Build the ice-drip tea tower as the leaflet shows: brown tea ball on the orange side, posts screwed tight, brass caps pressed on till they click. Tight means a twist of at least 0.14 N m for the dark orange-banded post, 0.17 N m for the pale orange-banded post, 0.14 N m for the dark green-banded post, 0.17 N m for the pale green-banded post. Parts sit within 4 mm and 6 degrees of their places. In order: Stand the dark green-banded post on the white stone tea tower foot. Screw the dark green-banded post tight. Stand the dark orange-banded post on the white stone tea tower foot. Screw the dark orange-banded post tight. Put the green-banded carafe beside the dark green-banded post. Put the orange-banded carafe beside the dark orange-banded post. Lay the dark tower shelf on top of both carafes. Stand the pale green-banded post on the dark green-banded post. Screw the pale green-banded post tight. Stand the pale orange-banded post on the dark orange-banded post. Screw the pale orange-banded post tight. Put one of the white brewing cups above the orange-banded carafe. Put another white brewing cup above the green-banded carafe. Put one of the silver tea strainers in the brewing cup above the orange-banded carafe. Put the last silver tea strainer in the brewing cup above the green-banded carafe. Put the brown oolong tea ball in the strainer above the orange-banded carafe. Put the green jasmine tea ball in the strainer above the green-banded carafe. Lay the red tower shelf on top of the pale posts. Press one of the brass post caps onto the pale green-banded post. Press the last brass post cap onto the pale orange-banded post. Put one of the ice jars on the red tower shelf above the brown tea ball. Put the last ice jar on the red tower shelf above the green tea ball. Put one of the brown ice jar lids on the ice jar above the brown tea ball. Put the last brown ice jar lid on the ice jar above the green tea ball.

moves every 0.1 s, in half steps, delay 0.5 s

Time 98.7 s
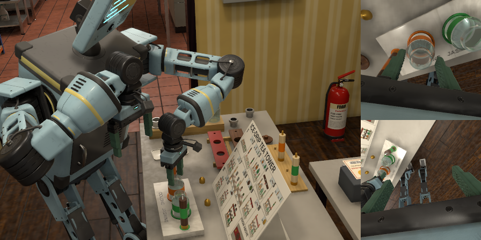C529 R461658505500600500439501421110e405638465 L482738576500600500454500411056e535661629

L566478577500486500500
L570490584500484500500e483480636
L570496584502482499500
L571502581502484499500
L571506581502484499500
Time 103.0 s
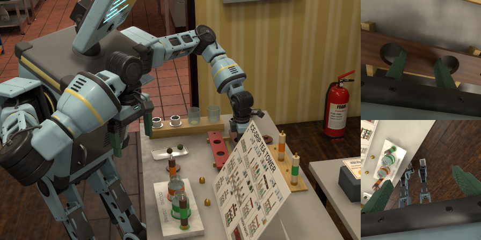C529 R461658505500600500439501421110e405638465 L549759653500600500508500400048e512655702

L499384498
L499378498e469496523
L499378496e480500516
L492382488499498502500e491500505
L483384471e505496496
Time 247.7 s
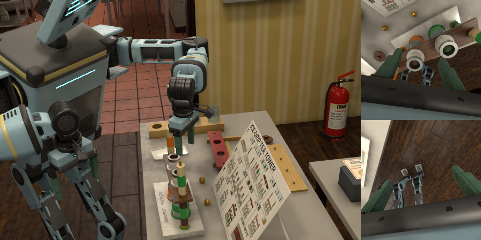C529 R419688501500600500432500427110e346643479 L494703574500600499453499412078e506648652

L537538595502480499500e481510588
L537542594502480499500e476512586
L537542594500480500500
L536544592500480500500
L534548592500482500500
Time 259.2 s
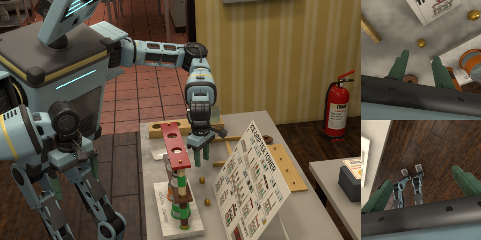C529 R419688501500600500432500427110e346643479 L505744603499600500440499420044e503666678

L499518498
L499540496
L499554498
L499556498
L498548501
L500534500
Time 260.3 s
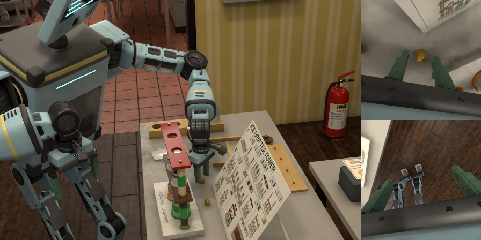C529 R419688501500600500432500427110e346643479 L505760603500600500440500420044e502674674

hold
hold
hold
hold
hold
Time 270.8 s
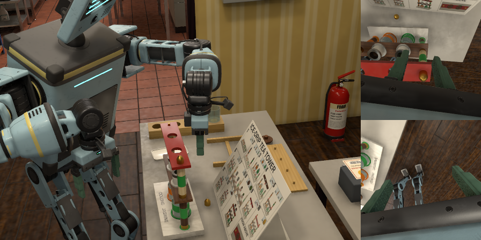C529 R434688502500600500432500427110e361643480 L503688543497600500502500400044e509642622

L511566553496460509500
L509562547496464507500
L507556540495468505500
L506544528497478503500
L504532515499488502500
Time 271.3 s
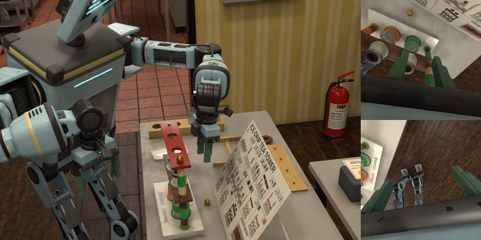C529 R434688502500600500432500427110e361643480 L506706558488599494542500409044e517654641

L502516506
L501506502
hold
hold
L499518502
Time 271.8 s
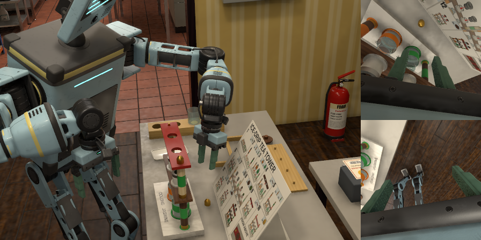C529 R434688502500600500432500427110e361643480 L508721569486598487566500425044e519661654

L499538502
L499556502
L499568502
L497578503e492530494
L499578502
L499576502
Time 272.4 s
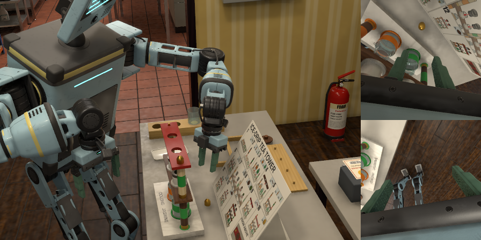C529 R434688502500600500432500427110e361643480 L508725569485598487567500426044e519664654

L499576502
L500566500
L500554500
L500542500
L500530500
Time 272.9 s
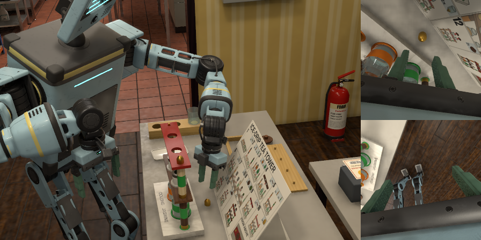C529 R434688502500600500432500427110e361643480 L508745570485598487567500426044e516673653

L501518502
hold
hold
L500500500500500500470
hold
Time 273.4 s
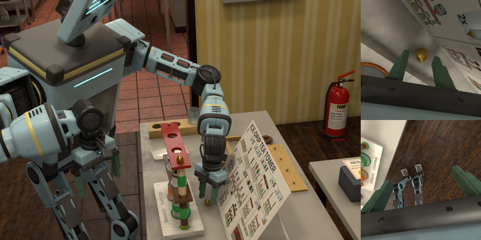C529 R434688502500600500432500427110e361643480 L508760570485598486567500426044e513680650

hold
hold
hold
hold
hold
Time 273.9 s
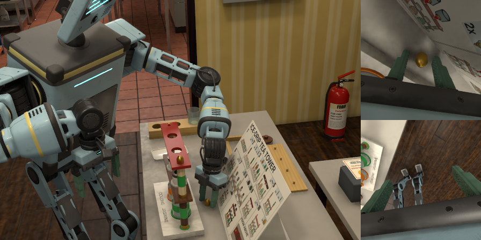C529 R434688502500600500432500427110e361643480 L508762570485598486567500426029e513680650

L500498500500500500490
hold
L500500500
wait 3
L500480500
L500454500
L501426498
L499406498
L501390498
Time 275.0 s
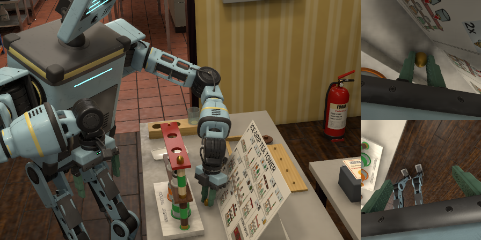C529 R434688502500600500432500427110e361643480 L508762570485598486567500426021e513680650

L499382498501500502500e518440512
L500378500e515438508
L498380501501502502500e510442507
L491382505500510500500e508444506
L485388513500520500500e506448507
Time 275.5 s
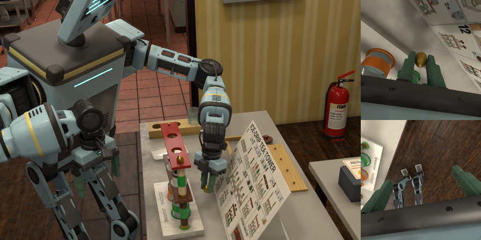C529 R434688502500600500432500427110e361643480 L508740570486598486567499426021e517670654

L476402519501532502500e504456507
L470412525501542502500
L462424529500548500500
L459432532500554500500
L458446535502556501500
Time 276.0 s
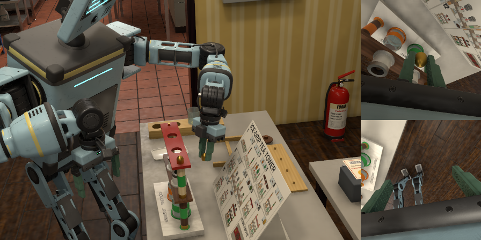C529 R434688502500600500432500427110e361643480 L506708572484598487561499421021e520654656

L456454537501558502500
L456462537500560500500
L456470537500560500500
L458480535501556502500e499488498
L463488531501550502500
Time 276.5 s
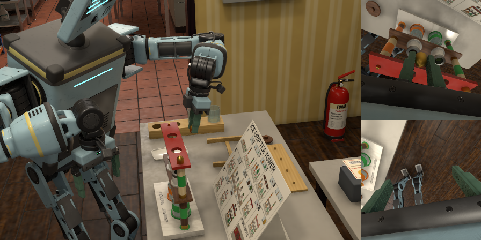C529 R434688502500600500432500427110e361643480 L496687580480598496518500402021e520646658

L473498522500536500500
L483508513500524500500
L491508507
hold
L500500500500500500500
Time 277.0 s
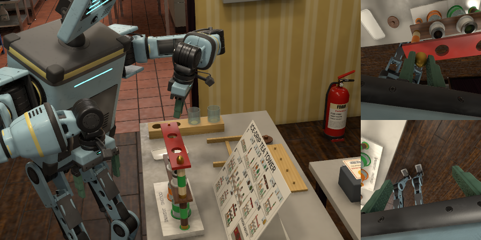C529 R434688502500600500432500427110e361643480 L484680590481598507465500406021e520643659

hold
L498502501
L490512507
L480522512
L482530509
L488534508
L495528504
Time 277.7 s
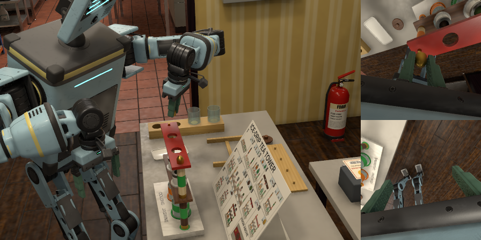C529 R434688502500600500432500427110e361643480 L482681592482598509455500411021e520644658

L498522501
L500518500
L500516500
L500516500
L500514500
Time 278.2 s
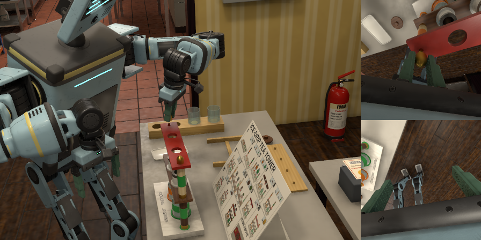C529 R434688502500600500432500427110e361643480 L478688594482598509455500411021e521648659

L500512500
hold
hold
L501504502
L500498500
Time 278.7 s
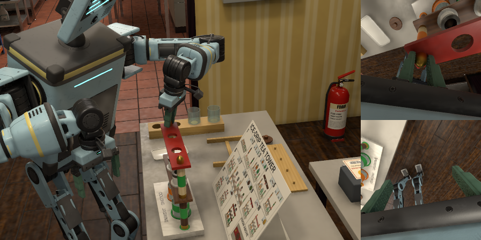C529 R434688502500600500432500427110e361643480 L478692594482598509455499411021e521650660

L500496500
hold
hold
hold
L500500500
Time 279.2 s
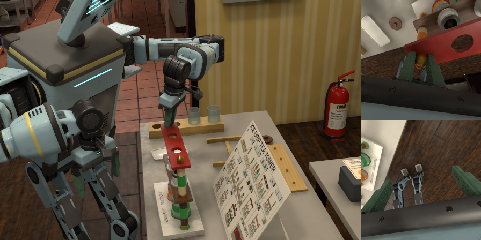C529 R434688502500600500432500427110e361643480 L478693594482598509455499411021e521650660

hold
hold
hold
L500500500500500500513
hold
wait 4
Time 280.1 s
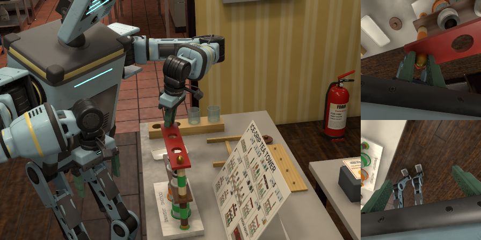C529 R434688502500600500432500427110e361643480 L478693594482598509455499411024e521650660

L501480502502500499500
L502458506
L510442522499498498500
L519442547499494496540
L532462576499490496540
L539486597499488496535
L541508603499486496500e478504629
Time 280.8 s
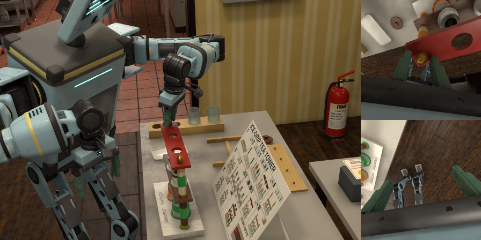C529 R434688502500600500432500427110e361643480 L478688595482598509455500411034e521648659

L541520603499486496500
L540528601499488496500
L540532601500488494500
L542536598500486494500
L541538596500486494500
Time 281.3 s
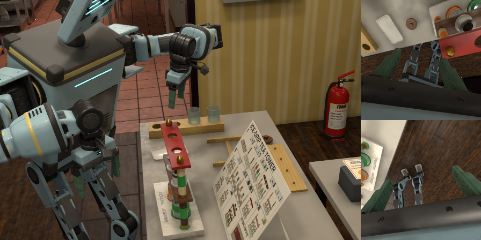C529 R434688502500600500432500427110e361643480 L487680616485599506464500407078e518645685

L539540597500488494500
L539544597501488496500
L539546595501488496500
L539546597500488494500e413494561
L539548595498486494500
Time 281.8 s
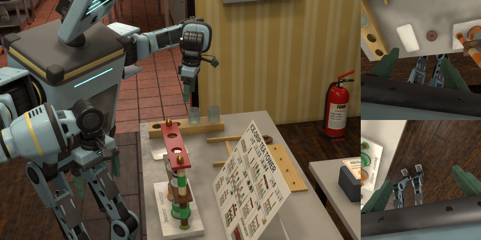C529 R434688502500600500432500427110e361643480 L499690643489599503476500403078e501648718

L538550593498486494500
L538552593500488494500
L538552593502488493500
L538554591501488496500e461494515
L535556590501488496500e470500510
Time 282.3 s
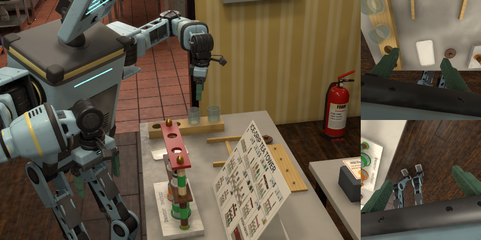C529 R434688502500600500432500427110e361643480 L510703670493600501488500401078e476646738

L533554580500490494500e481500505
L528550569501492496500e492500502
L519540547501494498500
L511530526501496498500
L506518513
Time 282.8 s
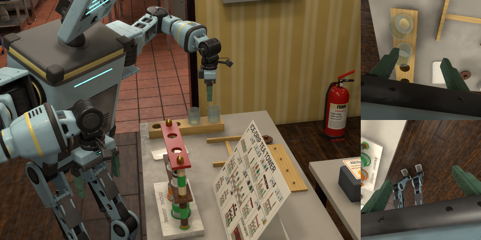C529 R434688502500600500432500427110e361643480 L520716693497600500499500400078e465643742

hold
hold
hold
L494520493
L489542489498500501500
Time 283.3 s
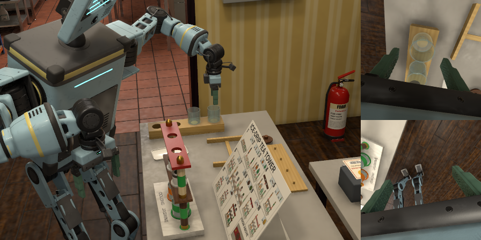C529 R434688502500600500432500427110e361643480 L525728706500600500505500400078e463644743

L493554490
L499556496
L500550500
L498538501e512512497
L500522500e506510498
L500506500
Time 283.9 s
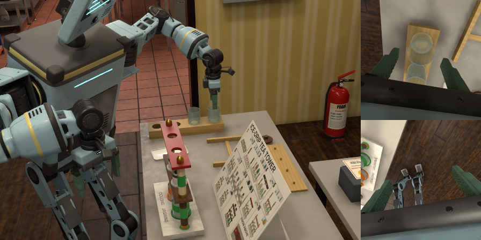C529 R434688502500600500432500427110e361643480 L524735705500600500505500400078e466644742

hold
L500498500500500500476
hold
hold
hold
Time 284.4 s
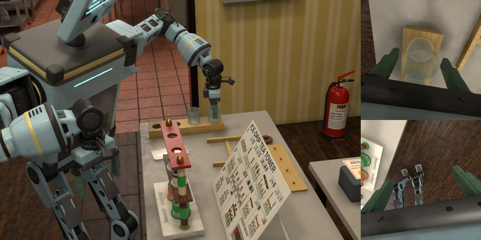C529 R434688502500600500432500427110e361643480 L524744705500600500505500400078e470646741

L500500500500500500493
hold
hold
L500480500500500500504
L499456498
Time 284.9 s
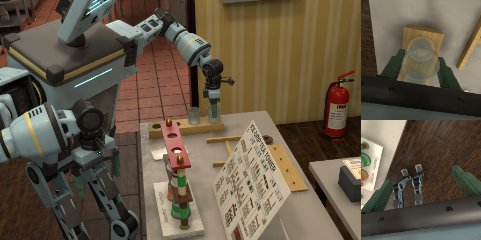C529 R434688502500600500432500427110e361643480 L524744705500600500505500400058e470646741

L499430496
L497410488e464490512
L490404465500504500500e472494510
L483406440500506500500e490498503
L477414423500508500500e506500498
L473424416500510500500e521504492
L473426410498510501500e532506489
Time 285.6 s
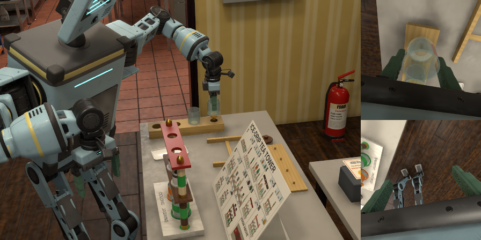C529 R434688502500600500432500427110e361643480 L523730704500600500505500400058e463644743

L472432408499510502500e549510482
L471434404500512500500e565510472
L471436402500512500500e575512465
L471440402499510502500
L471442402498510501500
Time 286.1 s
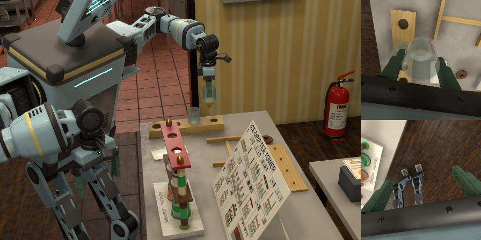C529 R434688502500600500432500427110e361643480 L517706684500600500497500400058e465644742

L468444399500512500500
L468444399500512500500
L468446399498512501500
L468450399498512501500
L467452397500512500500e575478382
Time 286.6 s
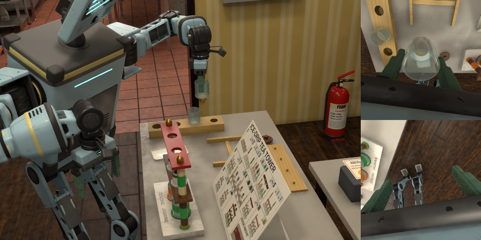C529 R434688502500600500432500427110e361643480 L508689657500600500486500401058e487647731

L467452395500512500500e561466377
L467456395499512502500e542452382
L466460393499512502500e527440389
L466464393498512501500e515440390
L466468393498514499500e502442389
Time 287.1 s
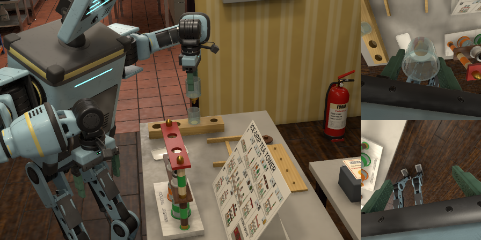C529 R434688502500600500432500427110e361643480 L500675633501600500476500403058e507646709

L466476391498514499500e494448388
L466488391498512501500e488464391
L471512402500510500500
L476526420498510499500
L485540454
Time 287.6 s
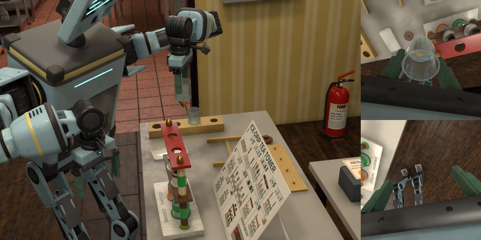C529 R434688502500600500432500427110e361643480 L489663600500600500463500407058e518629670

L497536480498502501500
L501522496
hold
L500500500
hold
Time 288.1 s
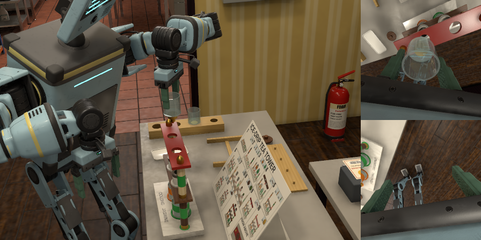C529 R434688502500600500432500427110e361643480 L481667577501600500455500411058e516626646

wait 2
L499516502
L499532504
L499538504
L500536500
L500536500
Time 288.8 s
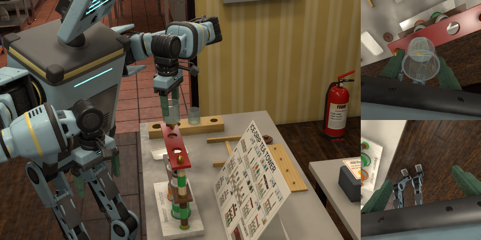C529 R434688502500600500432500427110e361643480 L481670577500600500455500411058e516628645

L500532500e502510501
L498530501
L501528502
L500514500
L500504500
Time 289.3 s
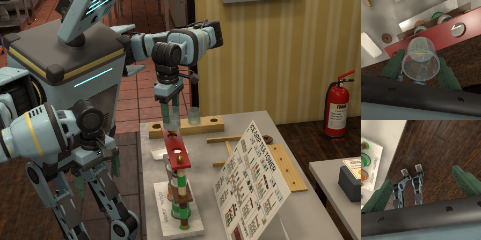C529 R434688502500600500432500427110e361643480 L481679577500600500455500411058e517633646

hold
hold
L500500500
hold
hold
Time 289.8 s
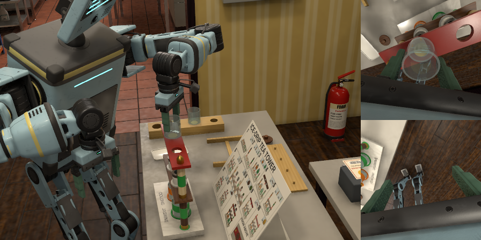C529 R434688502500600500432500427110e361643480 L481685577501600500455500411058e518635646

hold
hold
hold
hold
hold
L500500500500500500513
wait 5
L500484500
